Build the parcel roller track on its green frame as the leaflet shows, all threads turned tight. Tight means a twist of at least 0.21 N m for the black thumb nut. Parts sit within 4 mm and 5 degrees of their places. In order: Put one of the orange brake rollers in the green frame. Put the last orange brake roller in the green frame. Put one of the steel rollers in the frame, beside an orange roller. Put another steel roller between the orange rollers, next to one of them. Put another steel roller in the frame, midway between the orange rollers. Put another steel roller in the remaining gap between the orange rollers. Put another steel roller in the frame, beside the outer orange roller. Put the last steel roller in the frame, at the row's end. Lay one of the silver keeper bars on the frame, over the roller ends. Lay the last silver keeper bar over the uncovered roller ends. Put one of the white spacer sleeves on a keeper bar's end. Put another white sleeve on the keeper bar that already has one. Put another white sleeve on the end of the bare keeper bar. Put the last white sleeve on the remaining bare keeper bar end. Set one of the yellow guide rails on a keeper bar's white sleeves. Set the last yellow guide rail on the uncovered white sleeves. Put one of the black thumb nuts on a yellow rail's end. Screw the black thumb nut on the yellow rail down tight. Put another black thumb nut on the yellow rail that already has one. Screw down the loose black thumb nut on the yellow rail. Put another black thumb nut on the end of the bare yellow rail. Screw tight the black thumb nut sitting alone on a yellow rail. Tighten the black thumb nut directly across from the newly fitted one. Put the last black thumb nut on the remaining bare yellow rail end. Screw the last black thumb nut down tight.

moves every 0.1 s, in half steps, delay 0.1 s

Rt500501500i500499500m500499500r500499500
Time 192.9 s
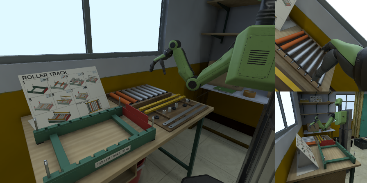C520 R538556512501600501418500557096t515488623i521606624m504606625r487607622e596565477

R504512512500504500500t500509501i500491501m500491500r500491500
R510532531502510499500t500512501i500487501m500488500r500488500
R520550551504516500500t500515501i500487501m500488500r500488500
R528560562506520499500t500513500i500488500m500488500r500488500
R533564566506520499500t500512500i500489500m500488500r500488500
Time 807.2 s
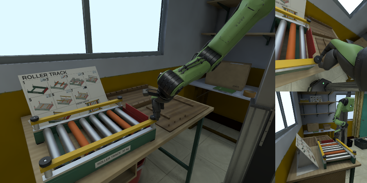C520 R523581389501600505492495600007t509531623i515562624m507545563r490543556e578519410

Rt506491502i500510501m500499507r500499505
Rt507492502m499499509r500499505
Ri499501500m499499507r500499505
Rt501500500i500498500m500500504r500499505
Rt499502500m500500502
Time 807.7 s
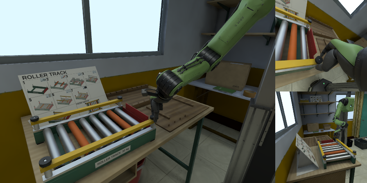C520 R522581389500600505491495600023t517520625i515573625m506543572r490541562e578519410

Rt498503500i500499500
R500500500
hold
R500498500
R500488500500494500500
R500476500500486500500t500495500i500505500
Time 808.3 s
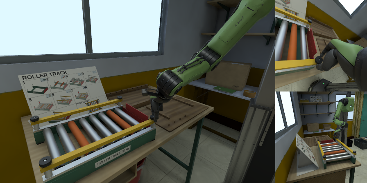C520 R522581389500600505491495599019t515523625i515571625m506543574r490541566e578519410

R503468501499480498500t500487500i500513500
R503468501501476497500t500482500i500517500
R500472500499480498500
R500482500500486500500
R501490497500492500500
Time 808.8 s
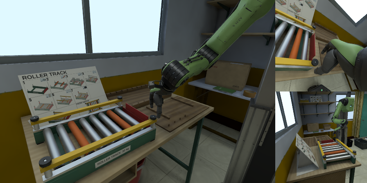C520 R522573389500600505473495596046t515505625i515588625m506543574r490541566e578518417

hold
R500500500
hold
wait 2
R502490495497494504500t500495500i500505500
R503480489493486508500
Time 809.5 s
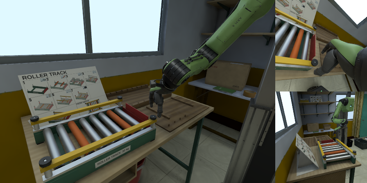C520 R522572389500600504470496595048t515504625i515589625m506543574r490541566e579518418

R507470483490480512500i500504500
R513464477487476514500t500499500
R520458474485472515500
R525454471484470513500
R532454467486470512500
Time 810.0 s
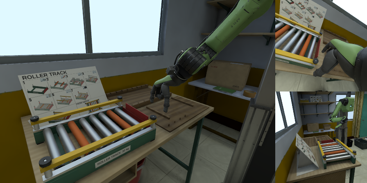C520 R525562383488599492450501587055t515499625i515594625m506543574r490541566e581515427

R537452467485470510500
R539454468485472510500
R539458470486476508500
R533466478489480506500
R527476483492484502500
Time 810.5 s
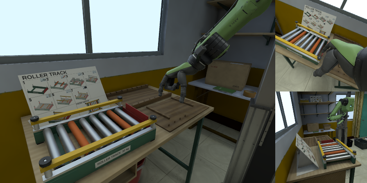C520 R535550375483595475430506571055t515499625i515594625m506543574r490541566e584511438

R515488490496492500500
hold
hold
hold
R502500499500500500500
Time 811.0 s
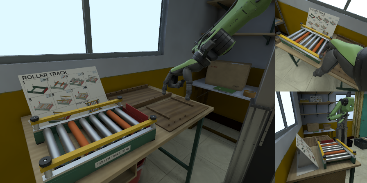C520 R537547373484595472426507567055t515499625i515594625m506543574r490541566e585509440

hold
hold
R500500500
hold
hold
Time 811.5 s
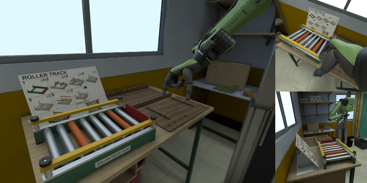C520 R537547373484595472426507567055t515499625i515594625m506543574r490541566e585510440

hold
hold
hold
hold
hold
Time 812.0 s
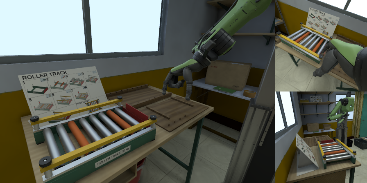C520 R537547373484595472426507567055t515499625i515594625m506543574r490541566e585510440

done
